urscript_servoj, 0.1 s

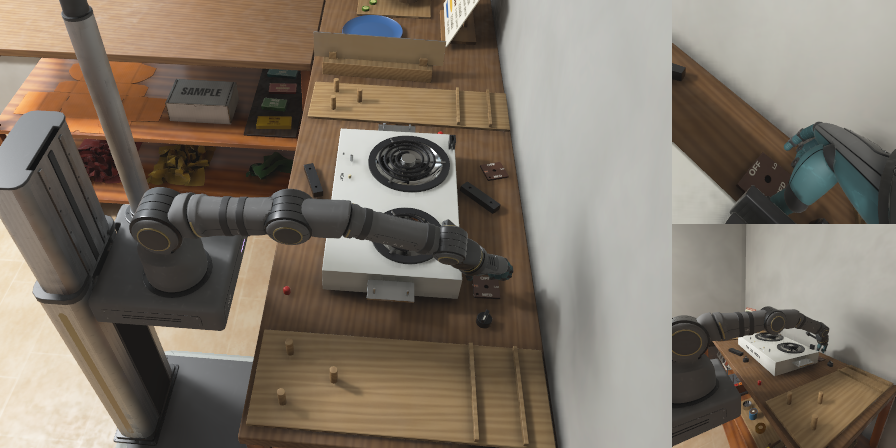R joints 2 74 8 33 14 35 -11, 736 64 40, 3 24 -97, 100 7 4, 46, tips 13 -1 103, 13 80 104, 5 37 62. Torso joints 551. Base. Camera 480 -794 1140, -6 67 -74, 100 9 0
servoj([0.0425, 1.2895, 0.1346, 0.5788, 0.2359, 0.6133, -0.1898])
rq_move(108)
set_thumb([0.013, -0.001, 0.103])
set_index([0.013, 0.080, 0.104])
set_middle([0.005, 0.037, 0.062])
set_torso([0.551])
set_base([0.000, 0.000, 0.0000])

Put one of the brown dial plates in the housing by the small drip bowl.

servoj([0.0333, 1.3570, 0.1306, 0.5227, 0.2237, 0.6122, -0.2126])
